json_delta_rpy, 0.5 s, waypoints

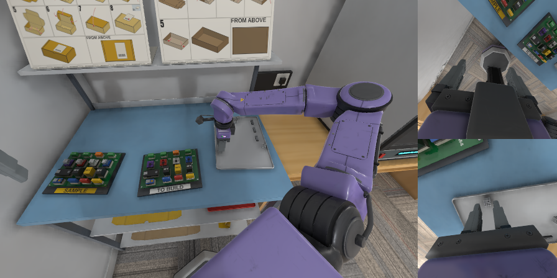R 437 -338 53, 0 0 -100, 84 -55 0, 28. L 441 210 309, 0 0 -100, 0 -100 0, 94. Base. Head -35 48. Camera 115 -46 571, 55 -39 -74, -58 -82 0

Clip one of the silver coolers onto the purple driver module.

{"right": {"position": {"x": 0.5, "y": 0.1, "z": -29.2}}, "left": {"position": {"x": 0.0, "y": -0.1, "z": 0.0}}, "base": {"forward": 0.0, "left": 0.1, "turn_left": 0.0}}
